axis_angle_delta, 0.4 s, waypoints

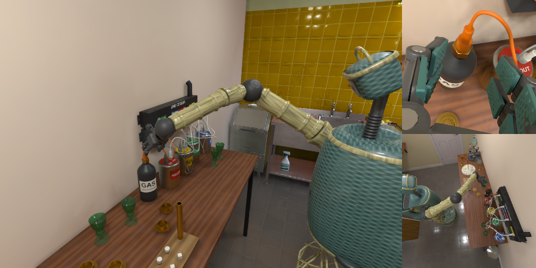R 954 80 345, 62 -38 -69, -51 -86 2, 60. Base. Camera 335 908 804, 36 -86 -35, -92 -39 1

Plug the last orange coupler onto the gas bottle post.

position: -9.1 0.2 3.0; rotation: -0.08 0.88 -0.46 0.4
